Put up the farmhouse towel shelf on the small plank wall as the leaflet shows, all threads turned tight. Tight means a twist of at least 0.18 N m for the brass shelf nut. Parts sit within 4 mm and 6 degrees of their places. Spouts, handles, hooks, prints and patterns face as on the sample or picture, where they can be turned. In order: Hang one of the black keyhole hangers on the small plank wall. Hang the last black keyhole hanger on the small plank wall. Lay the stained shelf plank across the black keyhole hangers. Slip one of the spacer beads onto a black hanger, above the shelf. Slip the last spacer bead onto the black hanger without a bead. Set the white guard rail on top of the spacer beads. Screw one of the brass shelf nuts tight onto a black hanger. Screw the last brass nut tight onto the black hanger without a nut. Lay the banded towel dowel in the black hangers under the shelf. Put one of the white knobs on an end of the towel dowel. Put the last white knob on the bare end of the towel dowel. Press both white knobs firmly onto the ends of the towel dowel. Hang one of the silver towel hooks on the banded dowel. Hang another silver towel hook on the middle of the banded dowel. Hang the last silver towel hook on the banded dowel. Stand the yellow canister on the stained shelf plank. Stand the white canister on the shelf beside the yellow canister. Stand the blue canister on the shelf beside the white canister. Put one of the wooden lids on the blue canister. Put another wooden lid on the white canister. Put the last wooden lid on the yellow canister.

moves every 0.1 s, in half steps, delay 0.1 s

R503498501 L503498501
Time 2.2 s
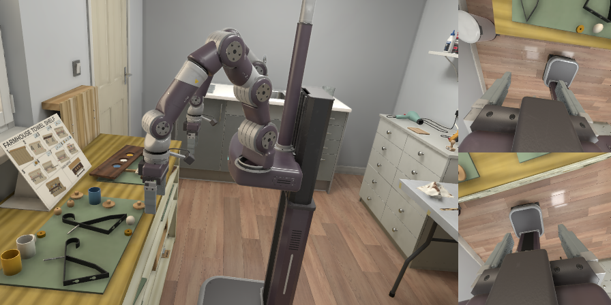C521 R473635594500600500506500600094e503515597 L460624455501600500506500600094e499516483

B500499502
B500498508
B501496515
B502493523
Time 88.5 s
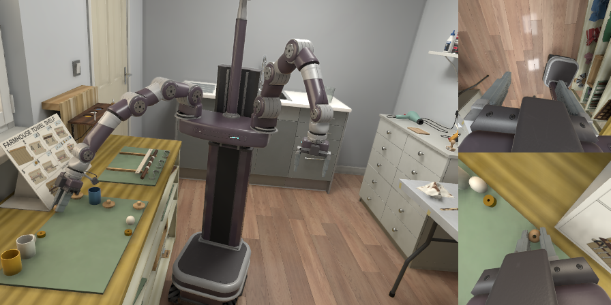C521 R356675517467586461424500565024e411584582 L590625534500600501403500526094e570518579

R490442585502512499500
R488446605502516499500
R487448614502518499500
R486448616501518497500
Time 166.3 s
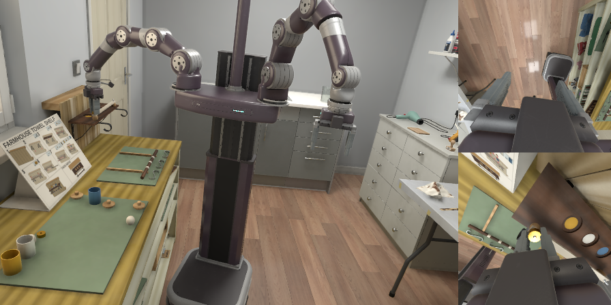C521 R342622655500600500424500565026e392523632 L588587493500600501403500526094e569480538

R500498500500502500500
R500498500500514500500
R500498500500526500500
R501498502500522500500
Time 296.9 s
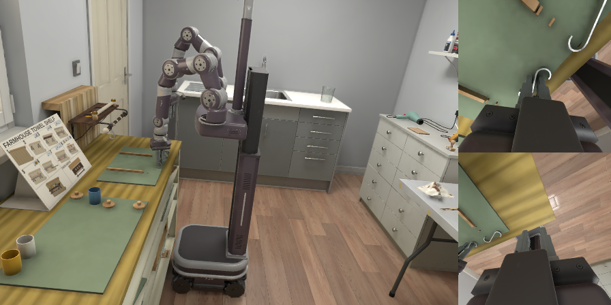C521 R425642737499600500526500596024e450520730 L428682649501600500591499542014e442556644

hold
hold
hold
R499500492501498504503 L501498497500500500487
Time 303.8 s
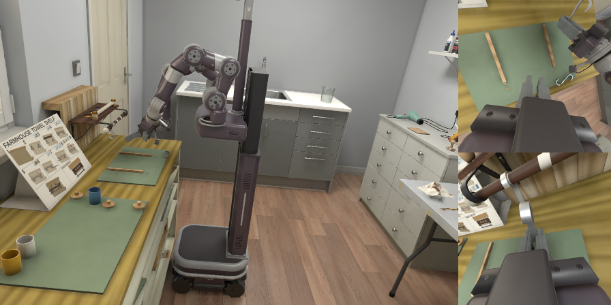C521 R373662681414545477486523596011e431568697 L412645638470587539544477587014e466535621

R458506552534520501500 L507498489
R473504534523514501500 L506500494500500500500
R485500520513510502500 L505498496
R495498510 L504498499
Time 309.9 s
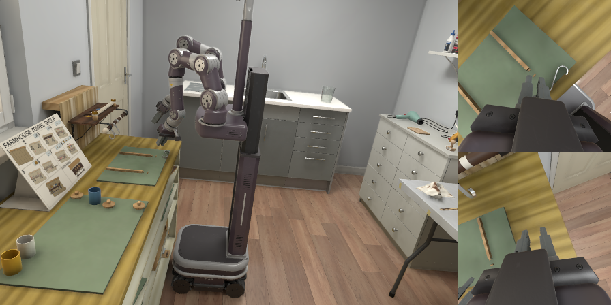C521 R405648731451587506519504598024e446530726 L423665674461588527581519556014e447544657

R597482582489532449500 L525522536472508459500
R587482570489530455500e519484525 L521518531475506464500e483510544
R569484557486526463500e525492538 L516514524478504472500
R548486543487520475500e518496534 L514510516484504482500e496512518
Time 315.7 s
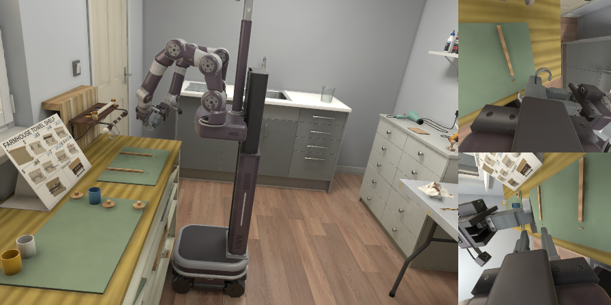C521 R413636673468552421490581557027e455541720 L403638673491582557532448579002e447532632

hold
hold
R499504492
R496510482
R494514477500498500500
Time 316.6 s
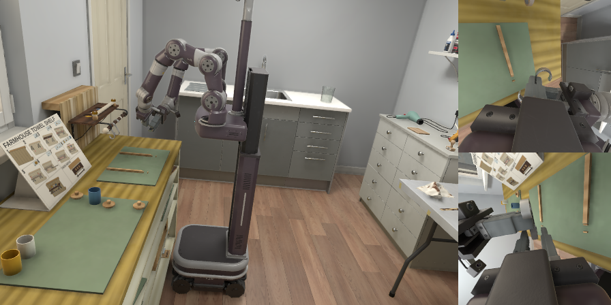C521 R410639667469552420489581557027e452545716 L403638673491582557532448579002e447532633

R498502494
R501500497
hold
R502498499
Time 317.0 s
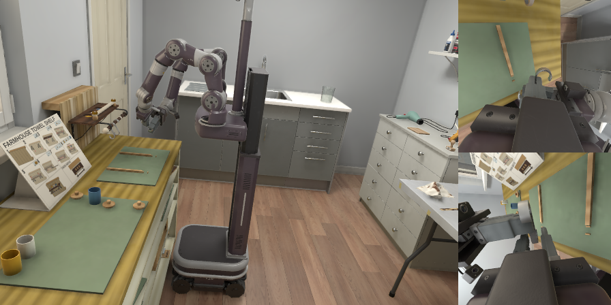C521 R410640666469552420489581557027e451546715 L403638673491582557532448579002e447532633

hold
R502500499500500500473
hold
hold
hold
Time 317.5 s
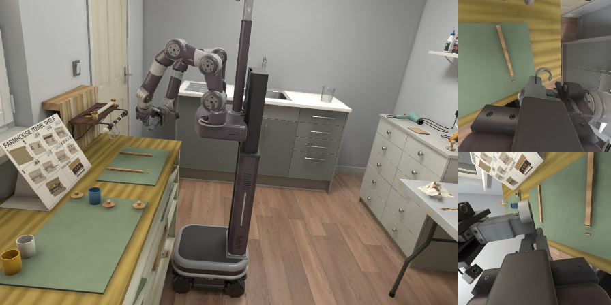C521 R410641665469552420489582557011e451546715 L403638673491582557532448579002e447532633

hold
hold
L502498499499500498512
hold
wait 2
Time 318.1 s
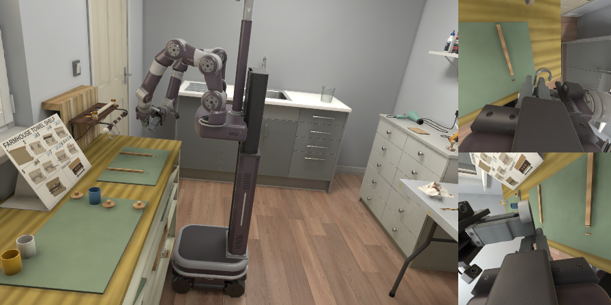C521 R410641666469552420490582557011e451546715 L403638673492582557532448579014e446532633

L502496499
L501494497501500502500
L502490493
L504486488
R501500502504500499500 L506482481498498501500
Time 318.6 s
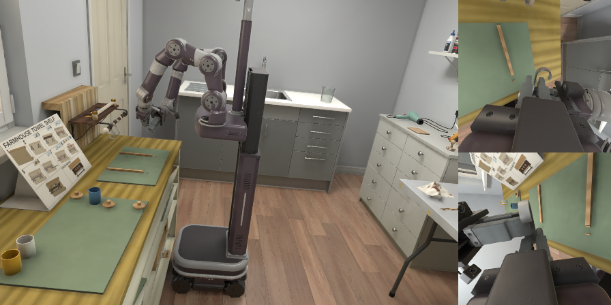C521 R410641666469552420489582557011e451546715 L403637673491582557532448579014e447531632

R497504505509498497500 L508482474496496499500
R492510513518496492500 L511488465492494496500
R484516522530494488500 L516498453490492495500
R478524530541492484500 L518504446486490496500
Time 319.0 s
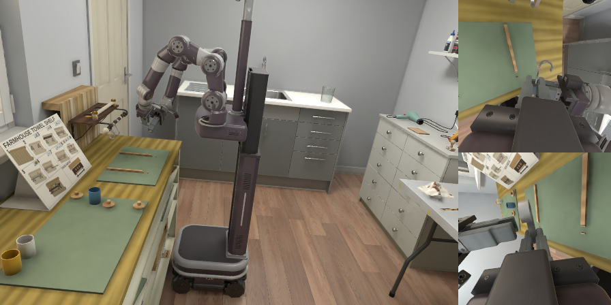C521 R409642667472558424491578563011e450544715 L405633667490583554529450582014e450528630

R475528538550490479500 L520508441484488495500
R472528543554486480500 L522512438483486493500
R469526546555484482500 L522514438483486493500
R471526545555484482500 L522514438483486493500
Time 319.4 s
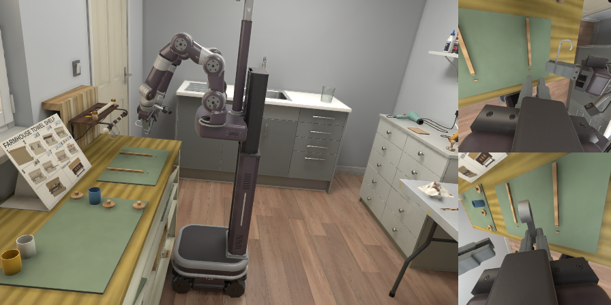C521 R403648675488584447494553585011e443539711 L409635654489589544520458589014e453525626

R471524545556482484500 L523514437480484492500
R470524548555484488500 L525514437480484492500
R466524549549486496500 L523512437483484493500
R460522545534494514500 L523512437482484491500
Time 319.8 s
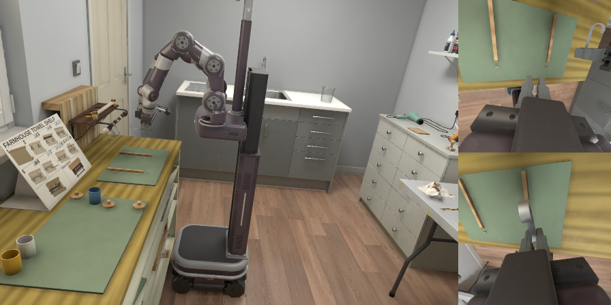C521 R396654685503599484487516598011e431539704 L413638640490595531508470595014e454522623

R454520539511504539500 L523512437482484491500
R459516530494508546500 L522510446485486492500
R472508522492506539500 L517508463488490496500
R477506518493504530500 L513506470491492497500
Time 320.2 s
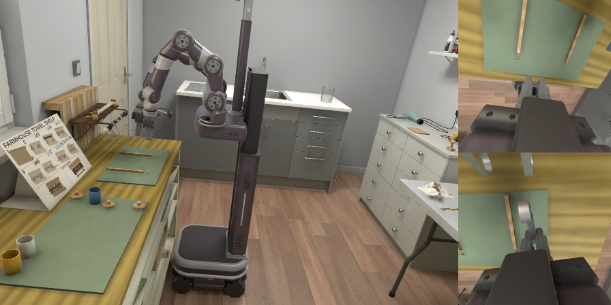C521 R386659693482598496486501599011e430542704 L418640627493598519495480598014e453521620

R480506515494504525500 L510506473491492497500
R479506513496506525500 L510506473492492494500
R483504512497504524500 L510504478492494496500
R487504513496502520500 L511504482495496497500
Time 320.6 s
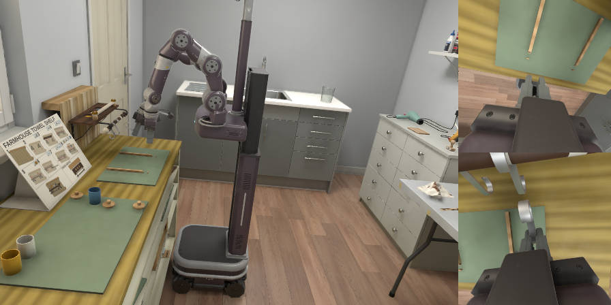C521 R380660696462592492489504599011e430544706 L420642621495599513489487598014e452521618

R489502512497502518500 L508502485496496499500
R490502508497502516500 L508500485495496497500
R488502508496504518500 L508502485495496497500
R485504513497504518500 L508502485495494497500
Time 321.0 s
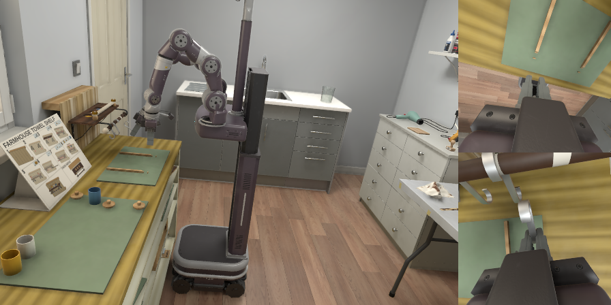C521 R377661698450586491490505599011e430547708 L421643617496599509485490598014e451521617

R484504516498504520500 L510502484495494497500
R473506521501506535500 L511504475495494497500
R460506532504510549500 L515506468492492496500
R461506534504512551500 L515504468492490494500
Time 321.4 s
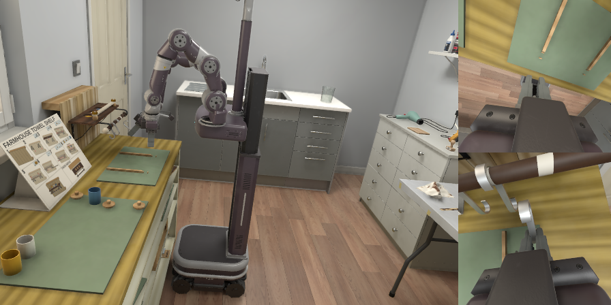C521 R372663701434575492493505600011e428553709 L423644613498600506481494598014e450521615

R468506530504510545500 L511502475492492496500
R480504521504508532500 L508502485495496497500
R489500512502504520500 L506502492497498499500
R496498506501502510500 L504500494497498499500
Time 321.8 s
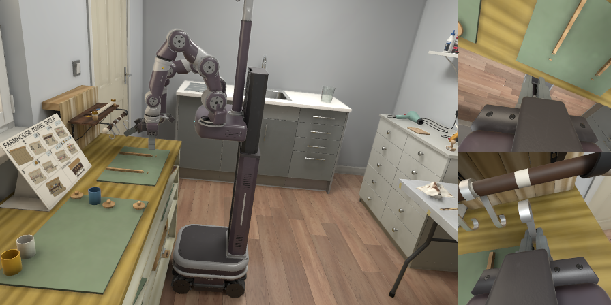C521 R365664708414551499499500600011e425567710 L425645607500600501476499597014e450521613

L504498499
hold
hold
hold
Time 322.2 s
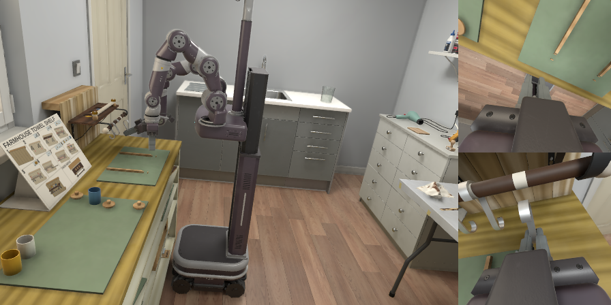C521 R364664708412547500500500600011e424569709 L425645607501600500475501597014e449521613

hold
hold
hold
R503498501
hold
R503498501
L503498501
R503498501
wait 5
R498498501
R492500501
R484502501
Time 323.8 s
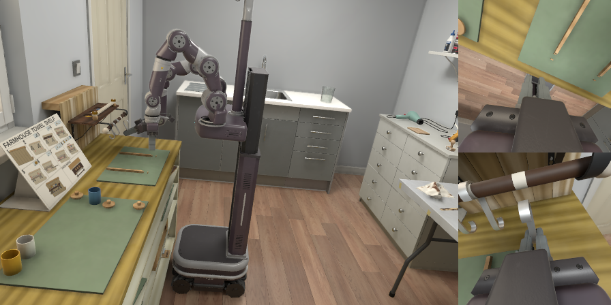C521 R363664708412547500500500600011e424569710 L425645607501600500475501597014e449521613

R477504501
R470504499
R466502499
R464496499
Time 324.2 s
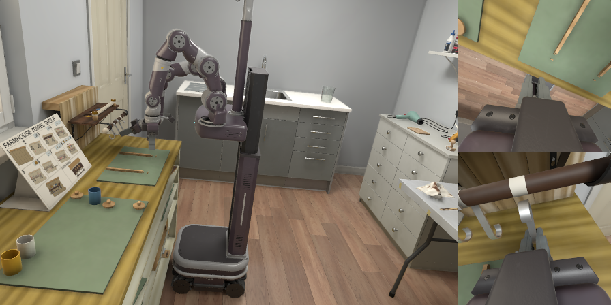C521 R357665708412547500500500600011e423571710 L425645607501600500475501597014e449521613

R465486501
R473478501
R479472501
R487472500
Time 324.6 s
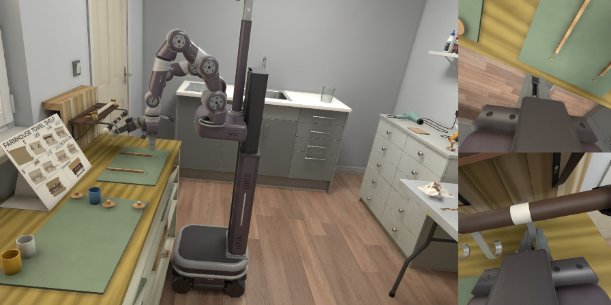C521 R350662708412547500500500600011e422570711 L425645607501600500475501597014e449521613

R496474501
R501476502
R506480500
R511482501
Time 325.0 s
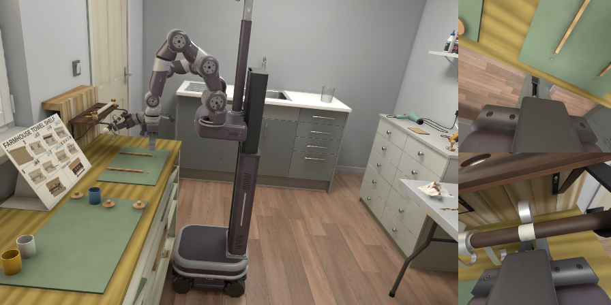C521 R349657708412547500500500600011e423566711 L425645607501600500475501597014e449521613

R515484499
R517490501
R519498500
R519502500
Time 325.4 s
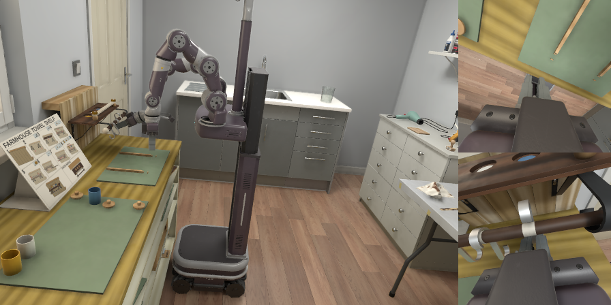C521 R352655708412547500500500600011e424563711 L425645607501600500475501597014e449521613

R517508501
R515512499
R511514501
R507510502
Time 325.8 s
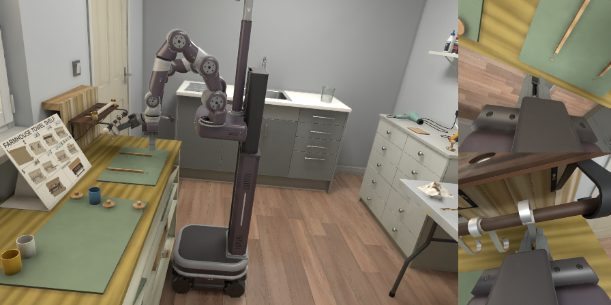C521 R355657708412547500500500600011e424564710 L425645607501600500475501597014e449521613

R504506501
R502504499
R502502499
R503500501
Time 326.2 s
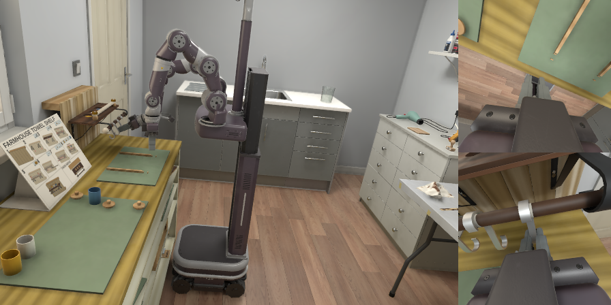C521 R355659708412547500500500600011e424565710 L425645607501600500475501597014e449521613

hold
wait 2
R502498499500500500540
R502498499500500500540
R503498501500500500540
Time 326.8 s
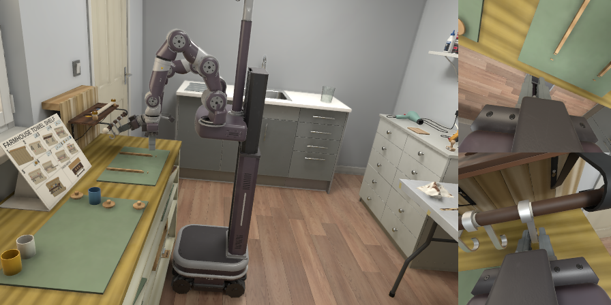C521 R356659708412547500500500600035e424566710 L425645607501600500475501597014e449521613

hold
hold
hold
hold
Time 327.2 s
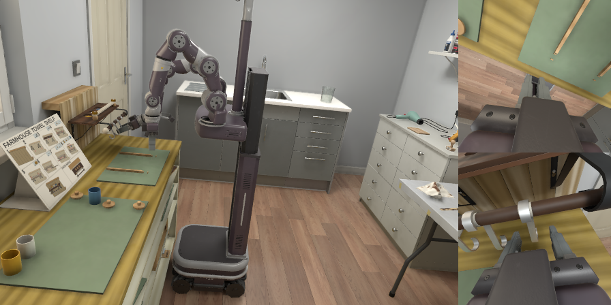C521 R356659708412547500500500600060e424566710 L425645607501600500475501597014e449521613

hold
hold
hold
R504496501
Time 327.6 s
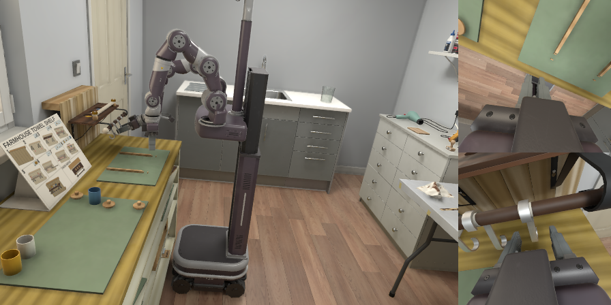C521 R356659708412547500500500600060e424566710 L425645607501600500475501597014e449521613

R511494501
R522488501
R536482501
R555480501
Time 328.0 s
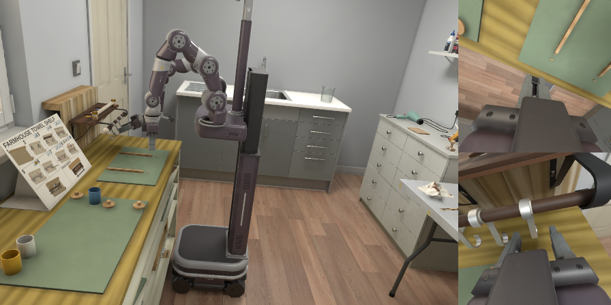C521 R359657708412547500500500600060e425564710 L425645607501600500475501597014e449521613

R571482504
R578490506
R576496506
R563498505
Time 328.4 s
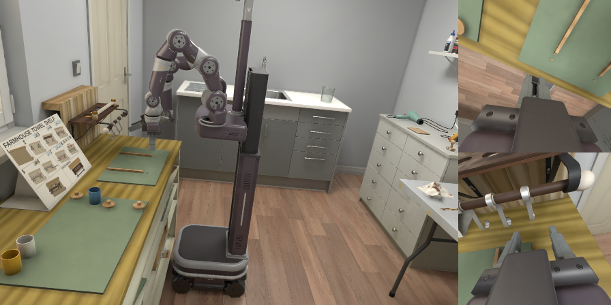C521 R374655709412547500500500600060e429559710 L425645607501600500475501597014e449521613

R543498503
R524500503
hold
hold
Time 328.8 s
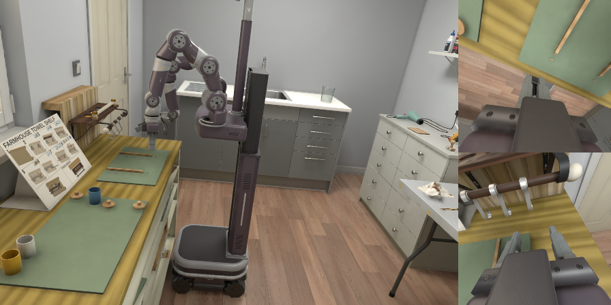C521 R382655710412547500500500600060e430559709 L425645607501600500475501597014e449521613

hold
R503498501
B500501501
B498505510
B495514525
B492524542
